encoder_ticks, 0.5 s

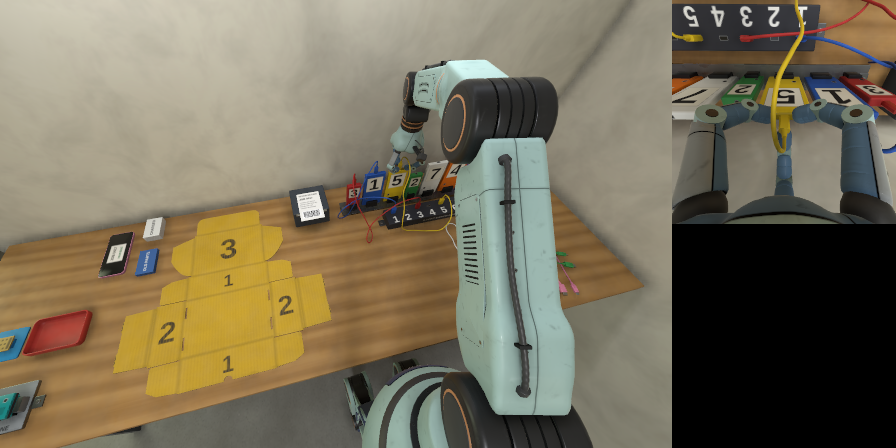R joints 14 44 65 2 64 -75, 596 -157 944, 0 0 -100, 50 86 0, 21, tips 0 -19 132, 16 9 132, -16 10 132. Torso joints 270. Base. Camera 43 192 1509, 56 -14 -82, -24 -97 0
2213,2546,2788,2073,2771,1194,21,0,-19,132,16,9,132,-16,10,132,270,0,0,2048

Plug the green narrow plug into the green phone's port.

2220,2474,2799,2073,2831,1189,22,0,-19,132,17,10,132,-16,10,132,270,0,0,2048
